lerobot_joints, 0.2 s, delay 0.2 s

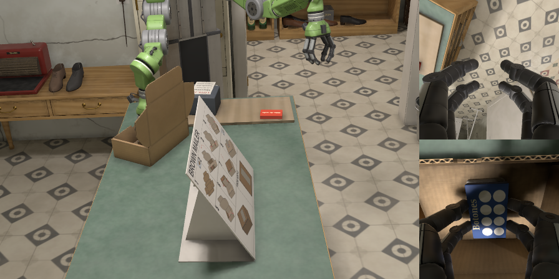R joints 26 8 47 47 45 -127 -105, 518 -415 37, -1 0 -100, -56 83 0, 50, tips 18 -35 146, 18 32 146, -18 32 146, -18 -34 147. L joints 13 -27 87 57 51 -132 -54, 500 283 151, 21 0 -98, 0 100 0, 30, tips 18 23 146, 18 -23 146, -18 -22 146, -18 23 146. Torso joints 771. Base. Camera 2158 -911 949, -80 35 -49, 43 90 -6
{"right_j1.pos": 26.4, "right_j2.pos": 8.4, "right_j3.pos": 46.6, "right_j4.pos": 46.6, "right_j5.pos": 45.2, "right_j6.pos": -127.5, "right_j7.pos": -104.8, "right_grip.pos": 40, "right_thumb_x.pos": 18.4, "right_thumb_y.pos": -34.8, "right_thumb_z.pos": 146.3, "right_index_x.pos": 18.4, "right_index_y.pos": 31.5, "right_index_z.pos": 146.3, "right_middle_x.pos": -18.4, "right_middle_y.pos": 32.2, "right_middle_z.pos": 146.2, "right_ring_x.pos": -18.4, "right_ring_y.pos": -33.6, "right_ring_z.pos": 146.5, "left_j1.pos": 13.1, "left_j2.pos": -27.1, "left_j3.pos": 86.5, "left_j4.pos": 57.3, "left_j5.pos": 51.4, "left_j6.pos": -132.4, "left_j7.pos": -53.7, "left_grip.pos": 24, "left_thumb_x.pos": 18.4, "left_thumb_y.pos": 23.2, "left_thumb_z.pos": 146.1, "left_index_x.pos": 18.4, "left_index_y.pos": -22.9, "left_index_z.pos": 146.2, "left_middle_x.pos": -18.4, "left_middle_y.pos": -22.4, "left_middle_z.pos": 146.4, "left_ring_x.pos": -18.4, "left_ring_y.pos": 23.0, "left_ring_z.pos": 146.5, "t1.pos": 770.7, "forward.pos": 0.0, "left.pos": 0.0, "turn_left.pos": 0.0}

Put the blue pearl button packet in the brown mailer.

{"right_j1.pos": 26.3, "right_j2.pos": 8.4, "right_j3.pos": 45.5, "right_j4.pos": 47.1, "right_j5.pos": 44.0, "right_j6.pos": -125.7, "right_j7.pos": -105.8, "right_grip.pos": 28, "right_thumb_x.pos": 18.4, "right_thumb_y.pos": -27.5, "right_thumb_z.pos": 145.1, "right_index_x.pos": 18.4, "right_index_y.pos": 16.4, "right_index_z.pos": 142.7, "right_middle_x.pos": -18.4, "right_middle_y.pos": 16.5, "right_middle_z.pos": 142.6, "right_ring_x.pos": -18.4, "right_ring_y.pos": -14.5, "right_ring_z.pos": 142.5, "left_j1.pos": 13.0, "left_j2.pos": -26.9, "left_j3.pos": 86.4, "left_j4.pos": 57.1, "left_j5.pos": 51.3, "left_j6.pos": -132.4, "left_j7.pos": -53.6, "left_grip.pos": 24, "left_thumb_x.pos": 18.4, "left_thumb_y.pos": 23.4, "left_thumb_z.pos": 146.1, "left_index_x.pos": 18.4, "left_index_y.pos": -23.3, "left_index_z.pos": 146.3, "left_middle_x.pos": -18.4, "left_middle_y.pos": -22.8, "left_middle_z.pos": 146.5, "left_ring_x.pos": -18.4, "left_ring_y.pos": 23.3, "left_ring_z.pos": 146.6, "t1.pos": 770.6, "forward.pos": 0.1, "left.pos": 0.1, "turn_left.pos": 0.0}
